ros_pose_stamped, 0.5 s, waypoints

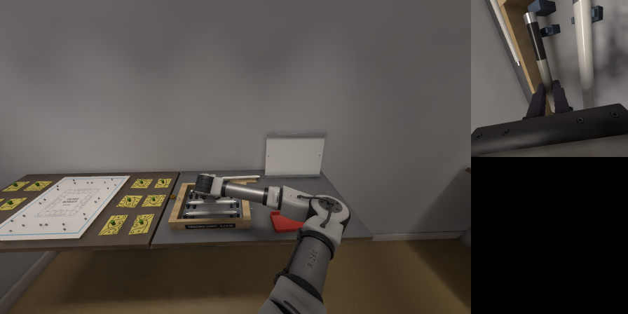R 796 114 57, 65 3 -76, -76 -3 -65, 15. Base. Camera 259 1 592, 84 1 -54, 1 -100 0
pose: {position: {x: 0.7965, y: 0.1138, z: 0.0570}, orientation: {x: -0.678, y: 0.650, z: -0.239, w: 0.248}}
gripper: {position: 0.0145}
base: {forward: 0.0000, left: 0.0000, turn_left: 0.000}

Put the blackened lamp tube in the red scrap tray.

pose: {position: {x: 0.7904, y: 0.0943, z: 0.1099}, orientation: {x: -0.677, y: 0.650, z: -0.238, w: 0.248}}
gripper: {position: 0.0000}
base: {forward: -0.0001, left: 0.0000, turn_left: 0.000}
